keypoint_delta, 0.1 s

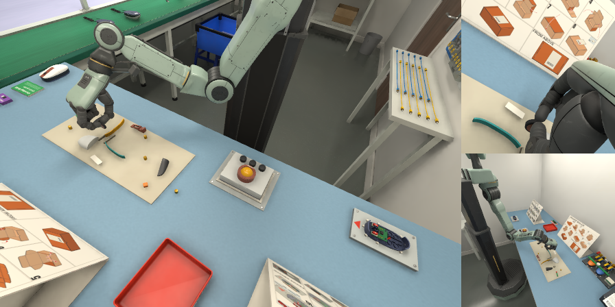R -359 513 509, 0 100 -4, -57 -4 -82, 0, tips 22 45 128, 25 66 130, 8 54 77, -14 50 69. Base. Camera 621, 9 76 64, 99 -11 0

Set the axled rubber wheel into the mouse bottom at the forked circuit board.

R549493465505500503505501503t500503498i501498498m500500500r500500500 B500500500
